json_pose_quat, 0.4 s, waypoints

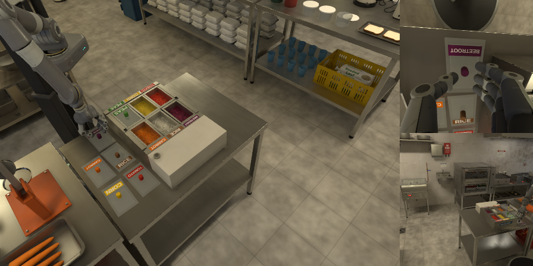R 327 -266 868, 6 8 -100, 56 83 10, 34, tips 0 -30 176, 30 27 178, 0 27 178, -30 27 178. Base. Camera 1140 -1083 1929, -18 63 -75, 97 22 -5
{"arm": {"position": [0.327, -0.266, 0.868], "rotation": [0.015, 0.292, 0.955, 0.046], "gripper": 0.034, "thumb": [0.000, -0.030, 0.176], "index": [0.030, 0.027, 0.178], "middle": [0.000, 0.027, 0.178], "ring": [-0.030, 0.027, 0.178]}, "base": [0.000, 0.000, 0.000]}

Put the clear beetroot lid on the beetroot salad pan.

{"arm": {"position": [0.326, -0.266, 0.837], "rotation": [0.015, 0.293, 0.955, 0.046], "gripper": 0.032, "thumb": [0.000, -0.027, 0.176], "index": [0.030, 0.026, 0.178], "middle": [0.000, 0.025, 0.178], "ring": [-0.030, 0.025, 0.178]}}
